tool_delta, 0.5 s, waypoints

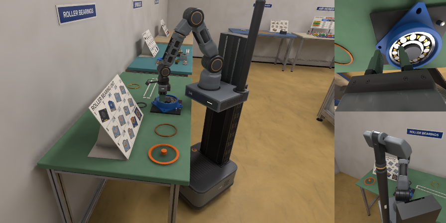R -4 586 1233, 0 100 1, 1 -1 100, 39. Base. Camera 677, 2 49 87, 100 -5 0

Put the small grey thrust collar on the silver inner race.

R466487505501500522489 B500500500
